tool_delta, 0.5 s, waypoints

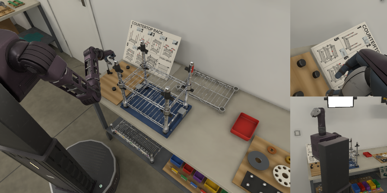R -263 770 962, 32 94 10, 33 -21 92, 14, tips 13 20 105, 12 58 106, 6 36 62, -8 34 55, -18 33 50. Base. Camera 934, -5 76 64, 100 6 0

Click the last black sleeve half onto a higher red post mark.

R585517573522501487501t501500500i500500500r500500500l500500500 B500500500
